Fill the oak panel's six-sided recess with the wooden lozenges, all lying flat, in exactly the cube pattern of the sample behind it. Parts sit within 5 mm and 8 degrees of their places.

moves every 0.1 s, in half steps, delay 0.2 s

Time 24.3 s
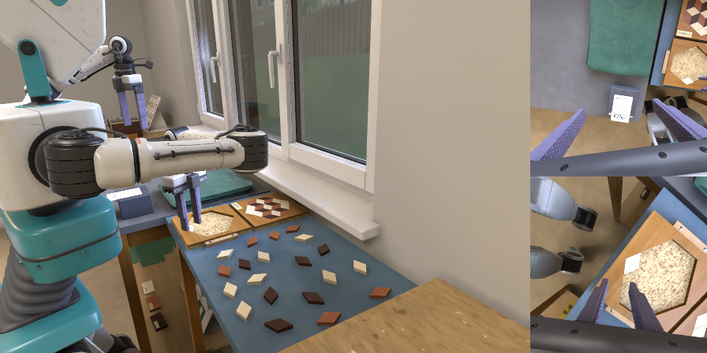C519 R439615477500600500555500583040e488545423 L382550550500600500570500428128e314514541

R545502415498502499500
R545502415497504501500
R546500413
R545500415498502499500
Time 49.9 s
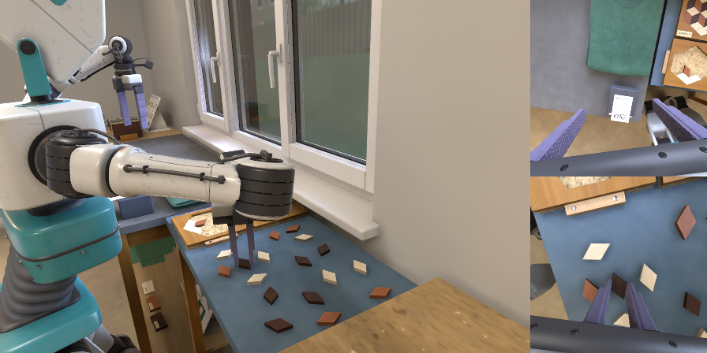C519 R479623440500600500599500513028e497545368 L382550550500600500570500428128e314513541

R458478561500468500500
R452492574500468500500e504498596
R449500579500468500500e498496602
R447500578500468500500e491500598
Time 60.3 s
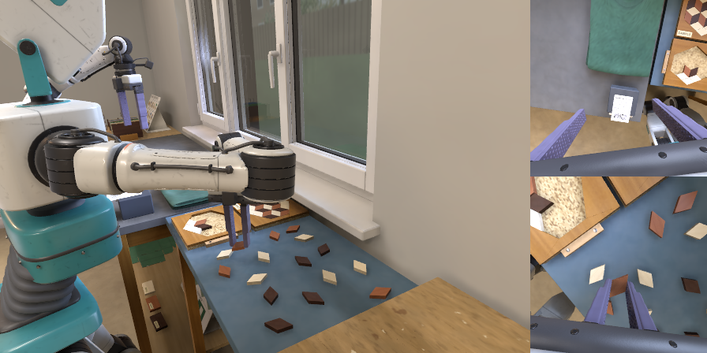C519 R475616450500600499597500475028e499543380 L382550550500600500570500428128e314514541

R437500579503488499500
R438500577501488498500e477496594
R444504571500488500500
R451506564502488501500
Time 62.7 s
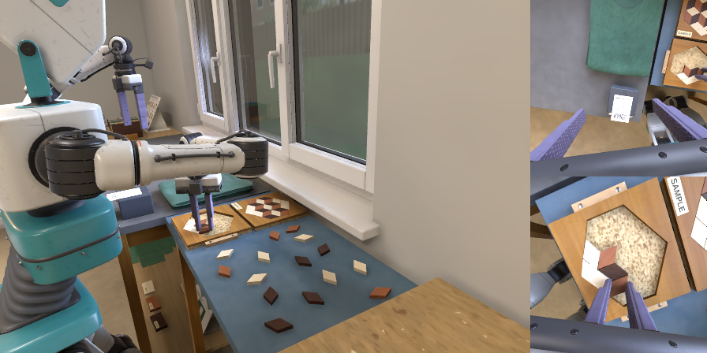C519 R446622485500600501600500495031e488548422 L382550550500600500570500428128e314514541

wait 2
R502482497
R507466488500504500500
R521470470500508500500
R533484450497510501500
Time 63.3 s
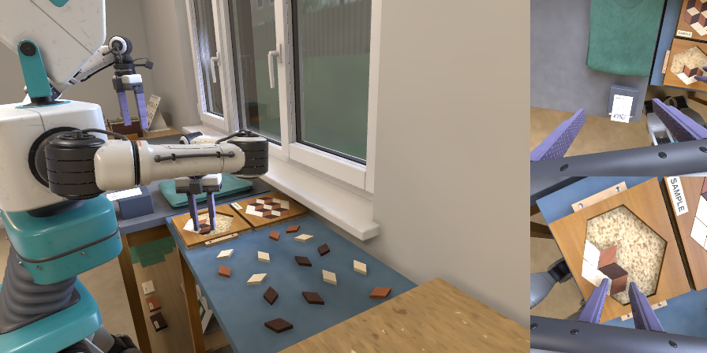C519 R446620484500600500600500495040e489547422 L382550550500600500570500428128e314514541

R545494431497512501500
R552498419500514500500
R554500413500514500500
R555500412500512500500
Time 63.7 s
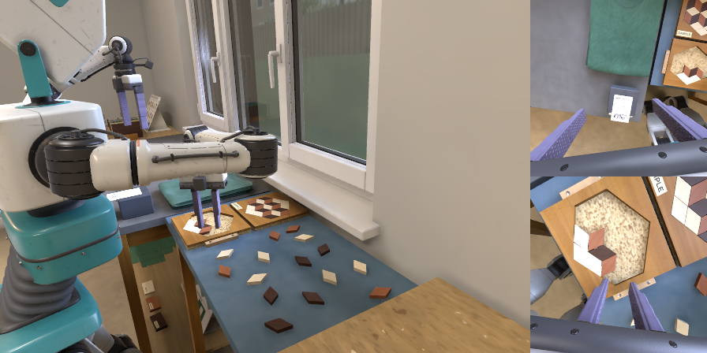C519 R453616474500600500599500488040e494545411 L382550550500600500570500428128e314514541

R555502414497512501500
R555502414497514501500
R554500413498512499500
R555500412498512499500e487486396
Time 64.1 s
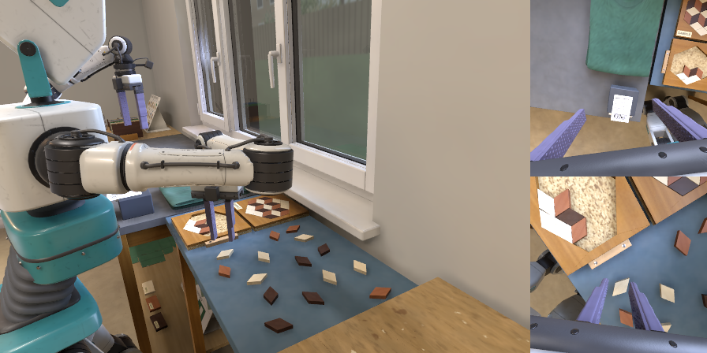C519 R465615455500600501597500478040e499544387 L382550550500600500570500428128e314514541

R556500413497512501500e480480396
R555500414499514502500
R555504414500514500500
R555508414498512499500
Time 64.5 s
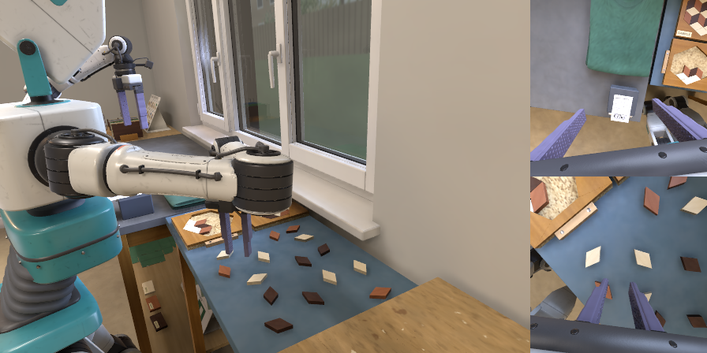C519 R478615435500600500595500468040e496541362 L382550550500600500570500428128e314513541

R552512419498512499500
R547516428498512499500
R535518444498510499500
R522514464498508499500
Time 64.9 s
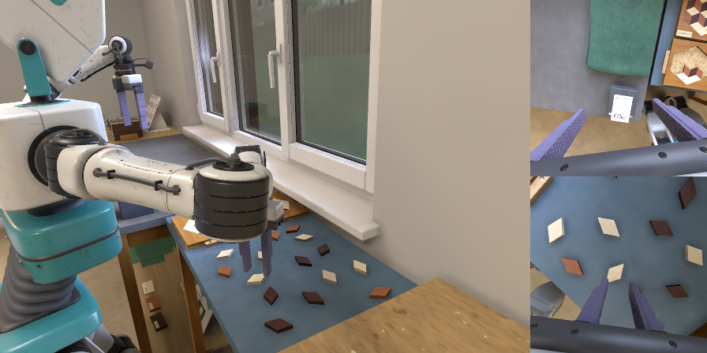C519 R490617417500600501591501459040e487539342 L382550550500600500570500428128e314514541

R512508481
hold
R502500501500500500500
hold
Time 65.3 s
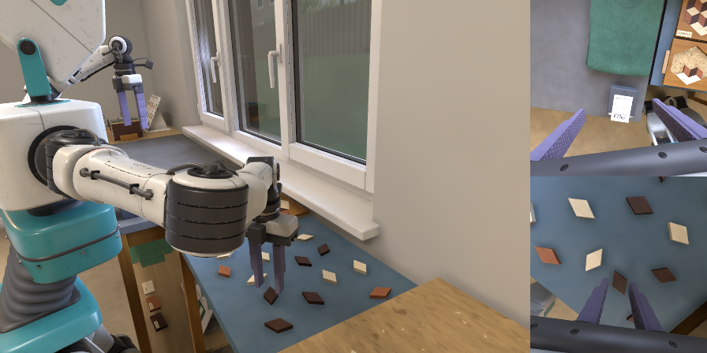C519 R495620408500600500589500454040e482538335 L382550550500600500570500428128e314514541

R500502500
R500512500
R500522500
R500520500
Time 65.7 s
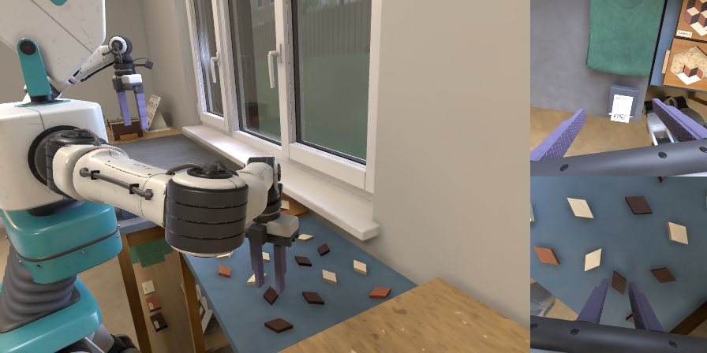C519 R496620408500600500589500454040e482539335 L382550550500600500570500428128e314514541

R500514500
R500508500
hold
hold
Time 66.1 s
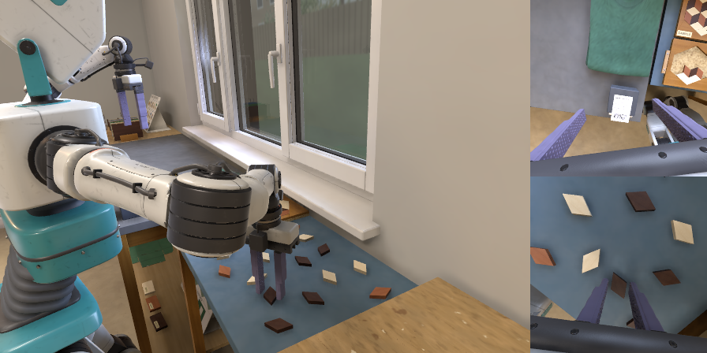C519 R496624408500600500589500454040e483539336 L382550550500600500570500428128e314513541

R500500500500500500460
hold
hold
hold
hold
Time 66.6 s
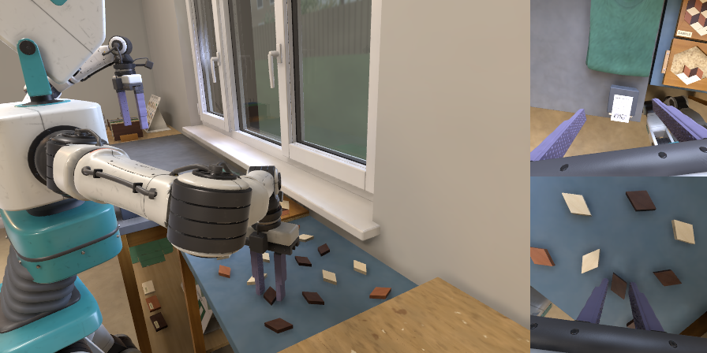C519 R495625408500600500589500454031e483539336 L382550550500600500570500428128e314514541

hold
R498482503500494500500
R494464510500488500500
R482458529500480500500
R468464551500470500500
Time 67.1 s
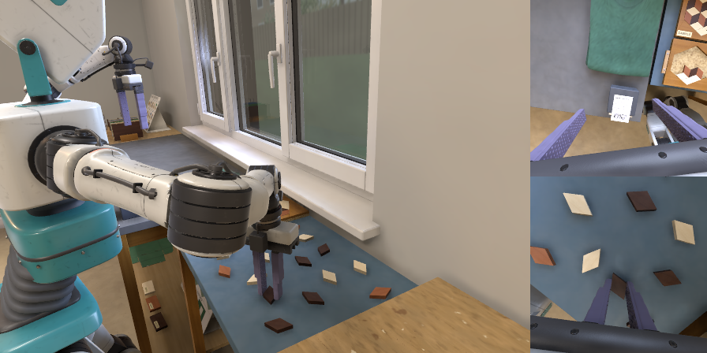C519 R495623408500600500589500455028e483539336 L382550550500600500570500428128e314514541

R459478571500466500500
R450492584500466500500e548506579
R446500587500466500500
R446500587500464500500
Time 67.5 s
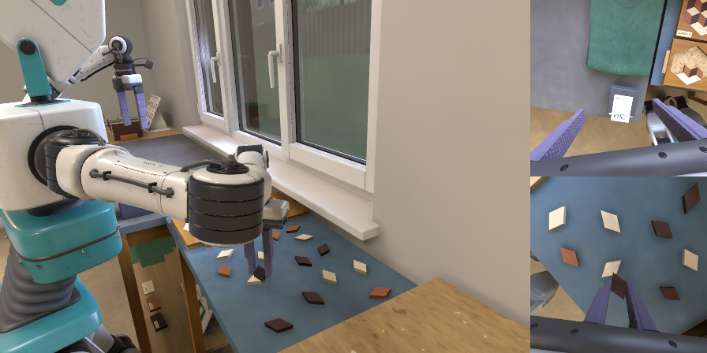C519 R489616418500600500597500474028e488540344 L382550550500600500570500428128e314513541

R445500588501466503500
R447500590502466501500
R448500588502466501500
R448500588502466501500e505500609
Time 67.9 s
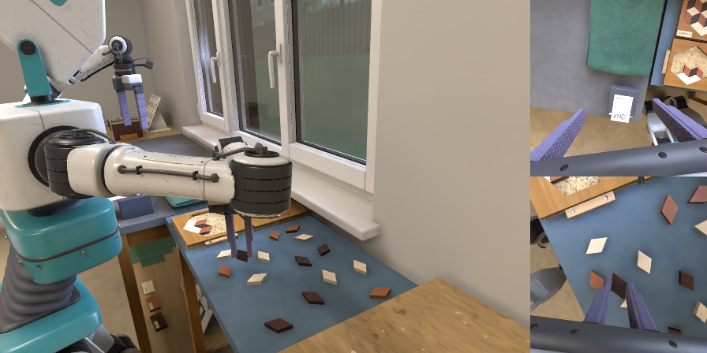C519 R477616438500600499600500501028e497542366 L382550550500600500570500428128e314514541

R446500587502466501500
R446500587503466499500
R448500588503466499500
R448500588502464501500
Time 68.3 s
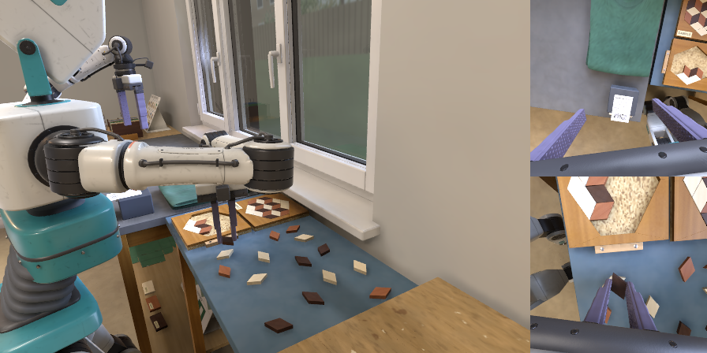C519 R465616458500600499596500527028e499543391 L382550550500600500570500428128e314513541

R447498590502464501500
R447498590503466499500
R448500588503466499500
R449500586502466501500
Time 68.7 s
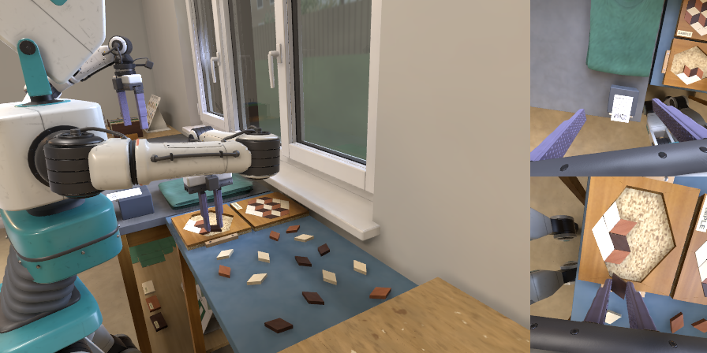C519 R453616477500600499585501553028e493544414 L382550550500600500570500428128e314513541

R453502579502466501500
R459506571503466499500
R469508554503472499500
R480508537503480499500
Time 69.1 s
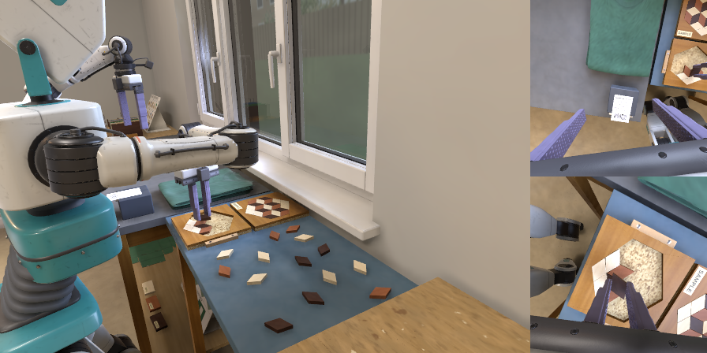C519 R442616496499600499568501573028e482545433 L382550550500600500570500428128e314513541

R490506520503486499500
R496504510500492500500
R501502503500498500500
hold
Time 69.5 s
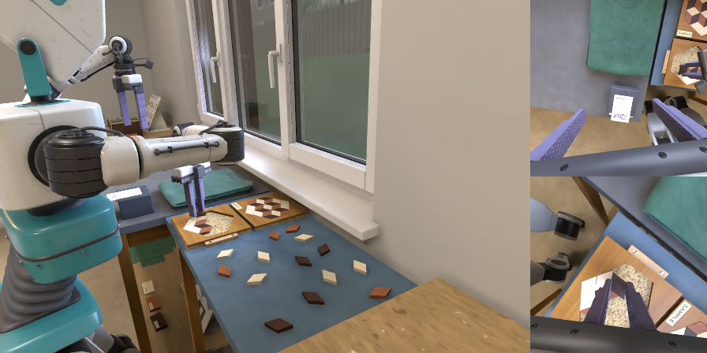C519 R437617505500600500555500584028e475545440 L382550550500600500570500428128e314513541

hold
R500500500
R500502500
R500508500
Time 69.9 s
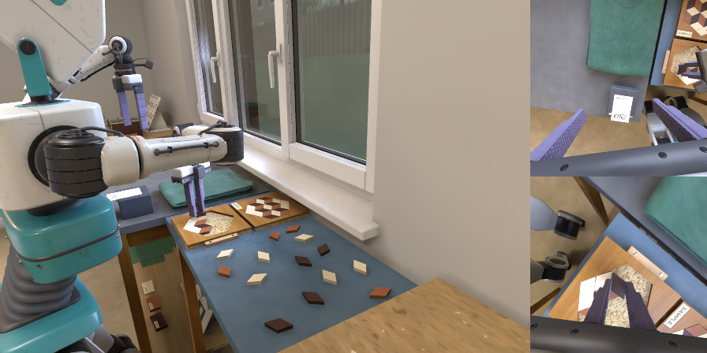C519 R437618505500600500554500584028e474545440 L382550550500600500570500428128e314513541

R500516500
R500514500
R500510500
R497506493
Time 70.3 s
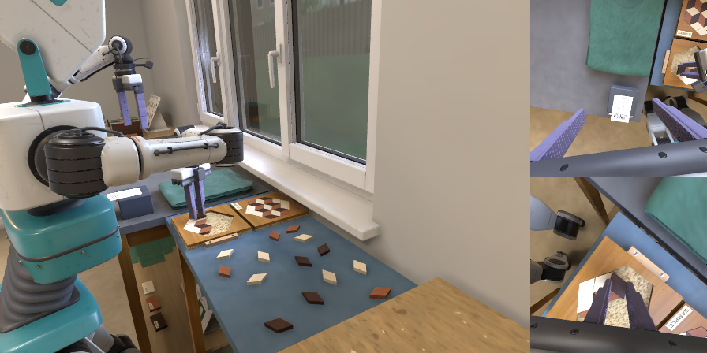C519 R437620505500600500554500584028e474546440 L382550550500600500570500428128e314514541

R495502490
R497502493
R500504500500500500512
hold
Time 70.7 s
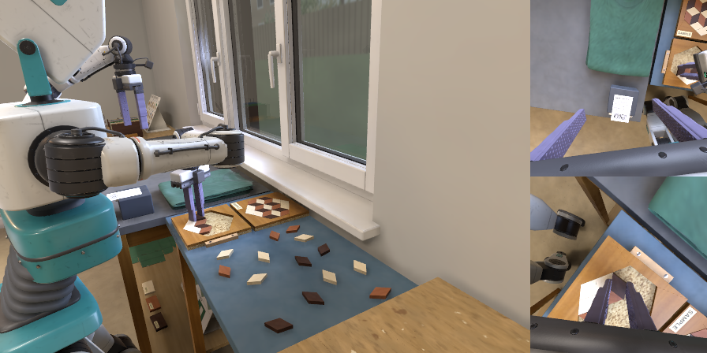C519 R436621504500600500554500584028e475547440 L382550550500600500570500428128e314514541

hold
hold
hold
hold
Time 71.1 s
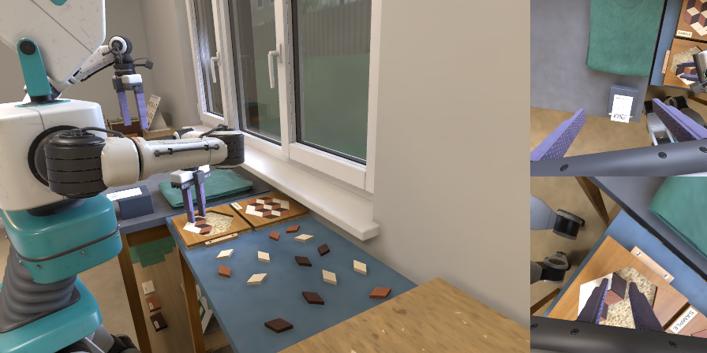C519 R436622504500600500554500584040e475547440 L382550550500600500570500428128e314514541

R502482497500502500500
R508466491500504500500
R524470473500508500500
R538484453499512502500
R554494435499514502500
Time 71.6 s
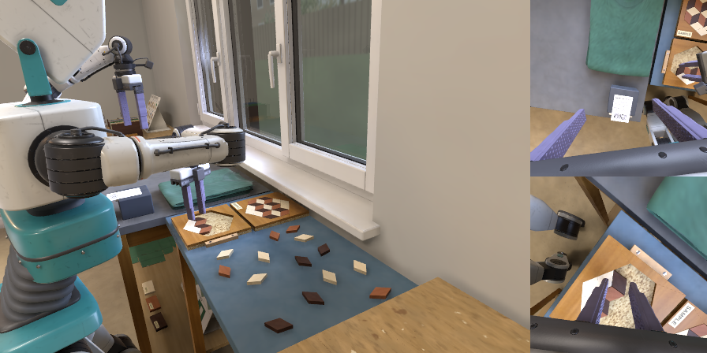C519 R437618503500600500555499583040e476545439 L382550550500600500570500428128e314513541

R564498422500514500500
R567500419498514499500
R567500419497514501500
R568502417497514501500
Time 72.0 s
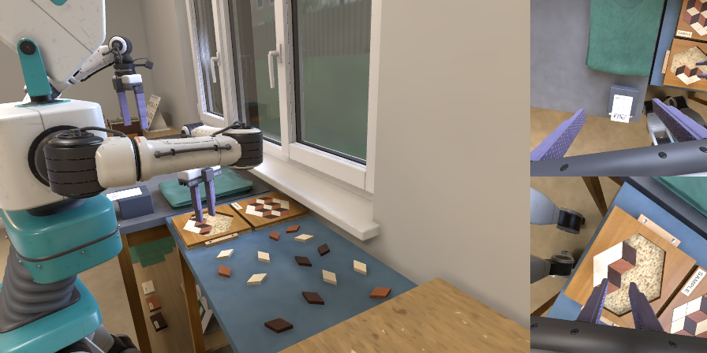C519 R448616490500600501563499578040e487544425 L382550550500600500570500428128e314514541

R568502417498514499500
R568500417498514499500
R568500417497514501500
R567500419499514502500
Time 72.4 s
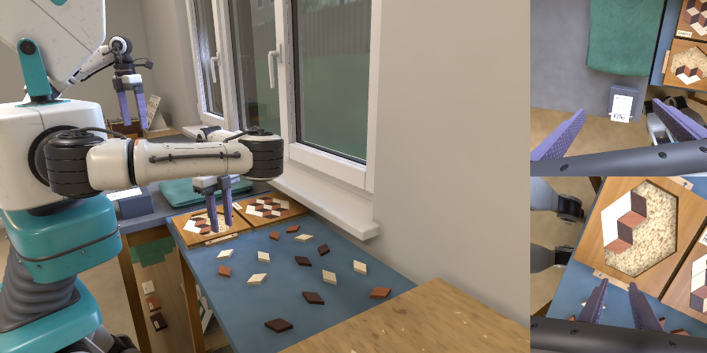C519 R463616471500600501571499570040e496544404 L382550550500600500570500428128e314514541

R567500419500514500500e504488399
R568500417498514499500e496488404
R567500419498514499500e490492407
R567502419498514499500e484494412
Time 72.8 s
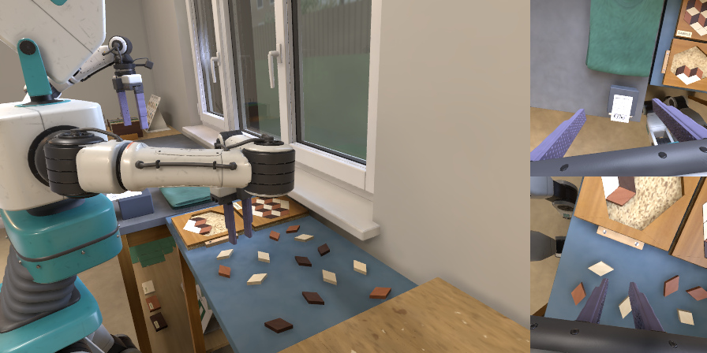C519 R478616453500600501579500562040e499542380 L382550550500600500570500428128e314513541

R568500417498514499500e479488416
R568500417497514501500e475488419
R567500419499514502500
R568502420500514500500
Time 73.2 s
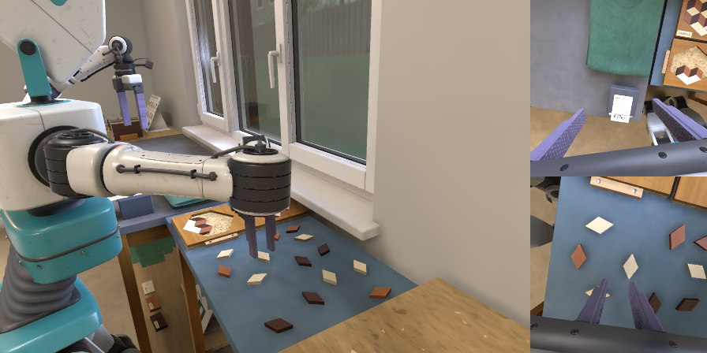C519 R493616435500600501585500553040e496540360 L382550550500600500570500428128e314514541

R567506419498514499500
R562512423498514499500
R556518431498514499500
R544518447498512499500
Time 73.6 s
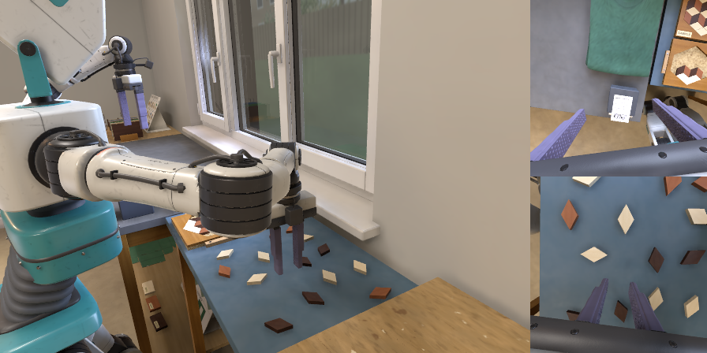C519 R508616417499600500590500544040e489539344 L382550550500600500570500428128e314514541

R528514466498508499500
R512508484
R505502496
R502500501501500498500
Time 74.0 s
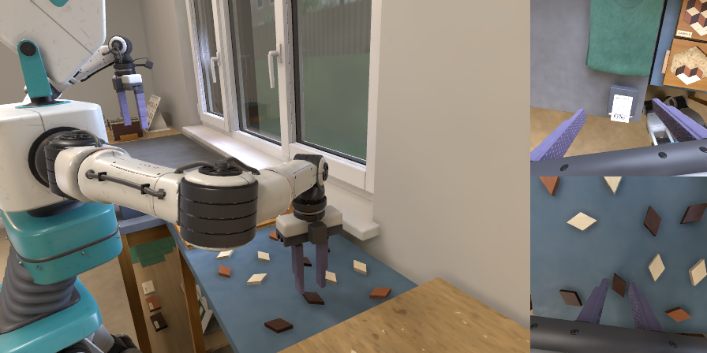C519 R518620405499600500593501536040e485539339 L382550550500600500570500428128e314514541

R500500500
hold
hold
R500512500
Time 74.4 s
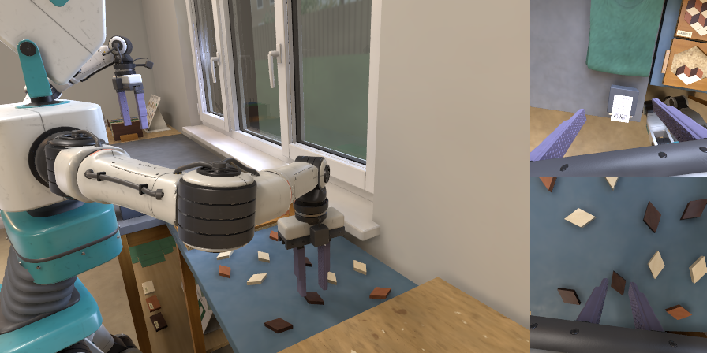C519 R518620404500600500594500535040e485539338 L382550550500600500570500428128e314514541

R498522499
R499522497
R501516498500502500500
hold
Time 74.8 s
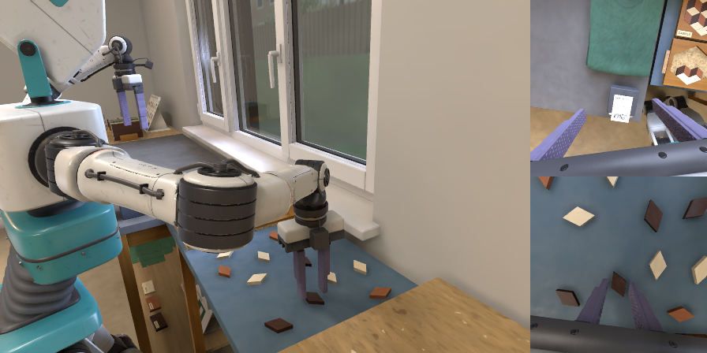C519 R518623404500600500594500535040e485539338 L382550550500600500570500428128e314514541

hold
R499500502500500500460
hold
R500500500
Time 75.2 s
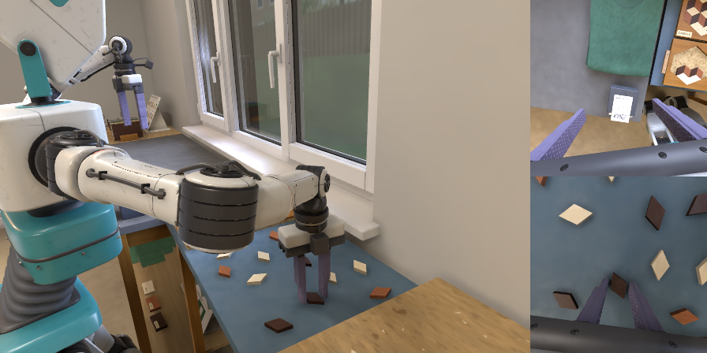C519 R518625404500600500594500534040e485540339 L382550550500600500570500428128e314514541

hold
hold
hold
hold
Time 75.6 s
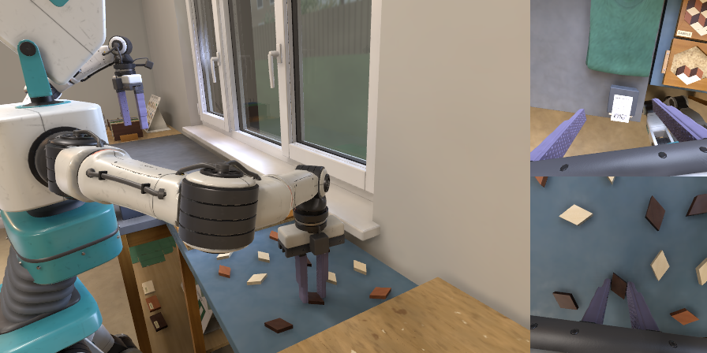C519 R518625404500600500594500534028e485540339 L382550550500600500570500428128e314514541

hold
R498482503500496500500
R492466509500494500500
R477458526500490500500
R459462543500486500500
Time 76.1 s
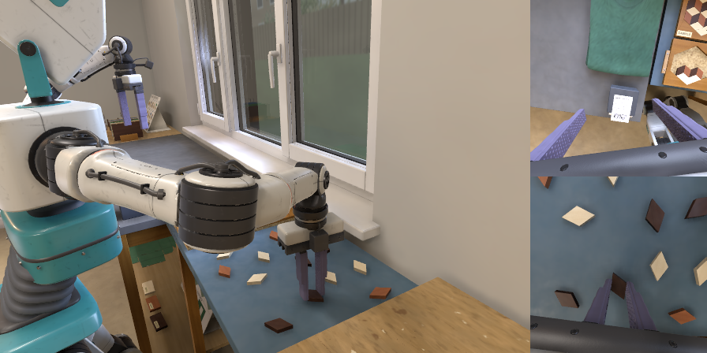C519 R518622404500600500593500536028e485540338 L382550550500600500570500428128e314514541

R444478560499484502500
R437492572499484502500e530498547
R433500574500484500500
R432500576500484500500
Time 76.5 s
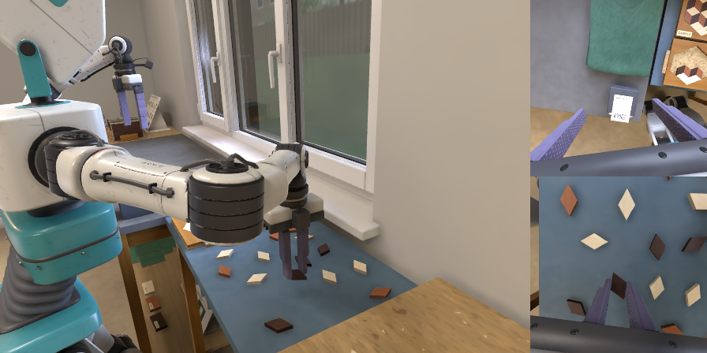C519 R508616415500600500589500546028e487539342 L382550550500600500570500428128e314514541

R430502575502482501500
R433500574502482501500
R433500574502484501500
R432500576500484500500e523500585
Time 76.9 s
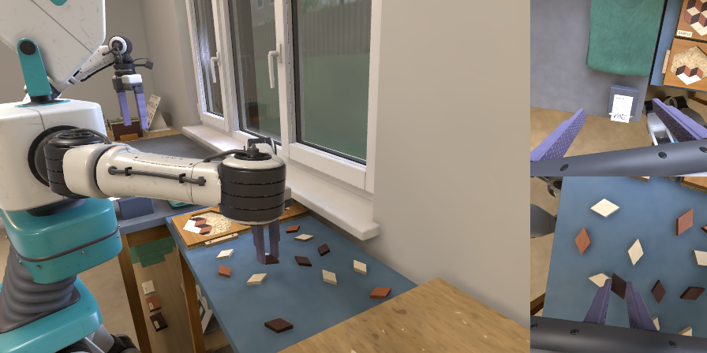C519 R493616432500600500582500557028e494540355 L382550550500600500570500428128e314514541

R432500576500484500500e518500589
R432498576502484501500
R431500573502484501500
R433500574502482501500
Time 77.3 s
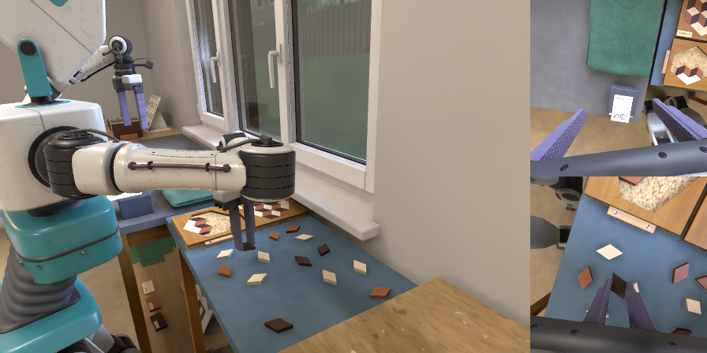C519 R478616448501600499574500567028e499541374 L382550550500600500570500428128e314514541

R432500576500482500500
R433502574500484500500
R437504567502484501500
R447506559502484501500
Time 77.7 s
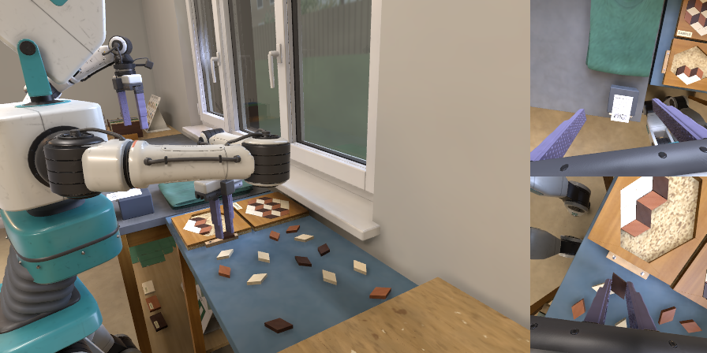C519 R463616465501600499565500576028e498543396 L382550550500600500570500428128e314514541

R460508546502486501500
R472508530502490501500
R485506517502494501500
R493504507
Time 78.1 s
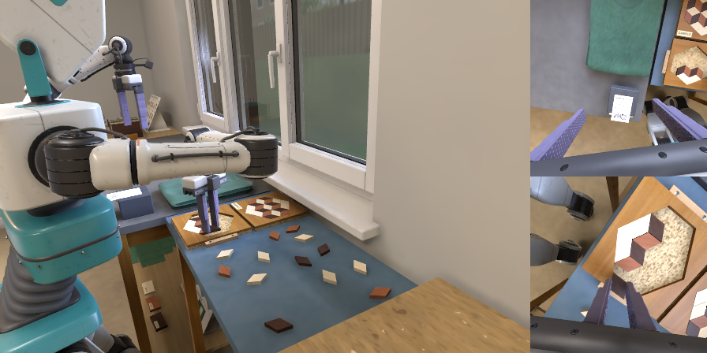C519 R452617477500600499556500583028e493545413 L382550550500600500570500428128e314514541

R496502502500498500500
hold
hold
hold
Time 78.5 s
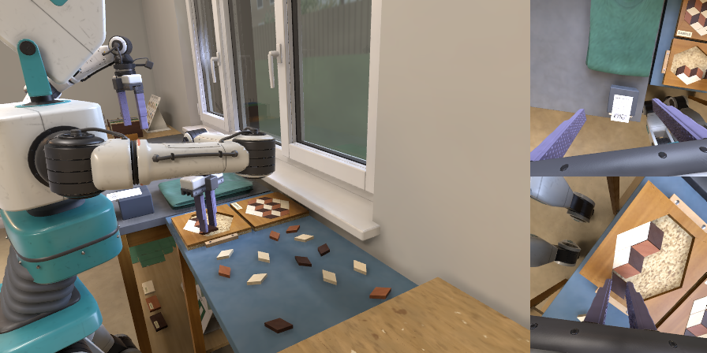C519 R450618478500600500554500584028e492546416 L382550550500600500570500428128e314514541

R500508500
R500514500
R500514500
R500510500
R496504500
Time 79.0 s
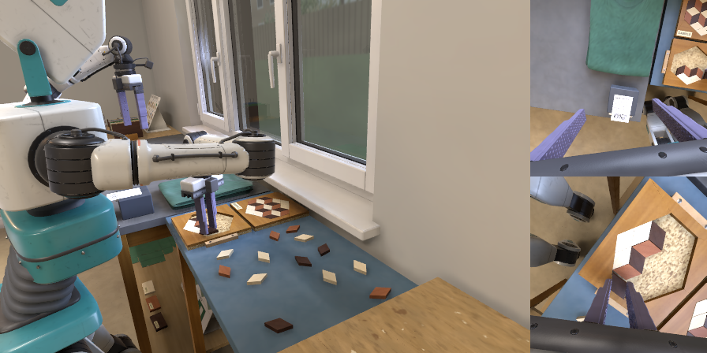C519 R450620478500600500554500584028e492546416 L382550550500600500570500428128e314514541

R491502499
R496502500
R502504501500500500512
R503504499
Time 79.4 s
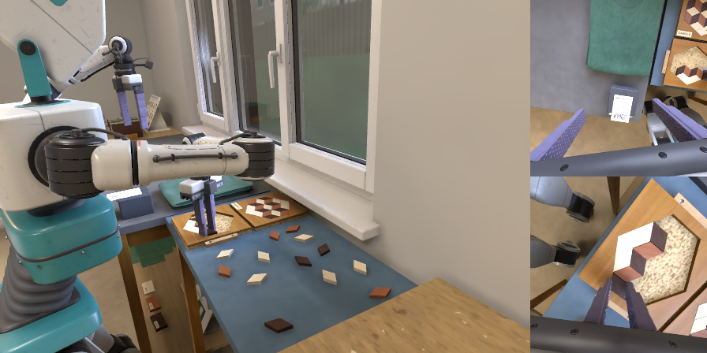C519 R449621478500600500554500584028e491547416 L382550550500600500570500428128e314514541

hold
hold
hold
hold
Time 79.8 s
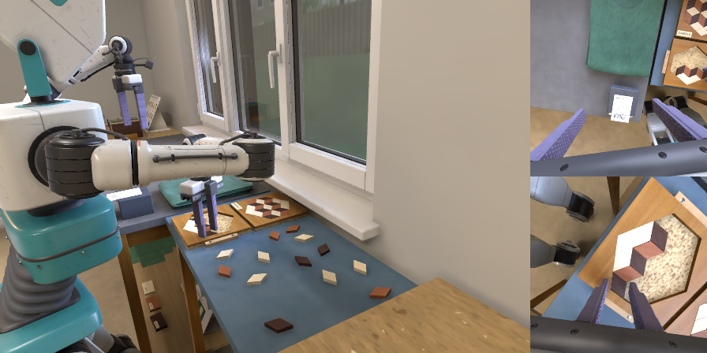C519 R450621478500600500554500584040e491547416 L382550550500600500570500428128e314514541

R502482497
R504466490
R510470473500498500500e515478472
R518484452500496500500e519484453
R527494434500496500500e523488436
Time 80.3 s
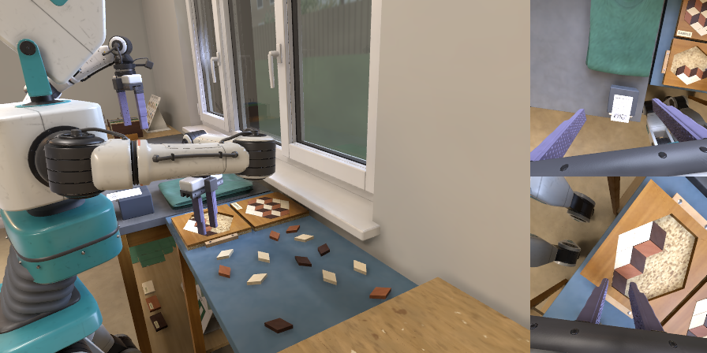C519 R450618477500600500554500584040e492546415 L382550550500600500570500428128e314514541

R528500424500496500500e523492425
R530500417499496502500e519500413
R530500417497496501500e514498412
R530504417498496499500
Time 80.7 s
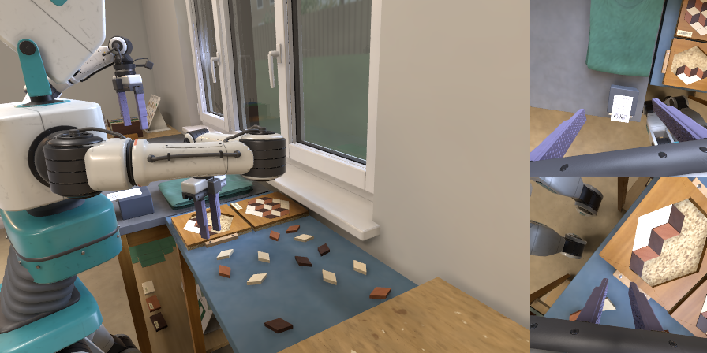C519 R455616464500600501551499586040e497543401 L382550550500600500570500428128e314514541

R530508417498496499500
R528512424497496501500
R526518431499496502500
R520518449500496500500
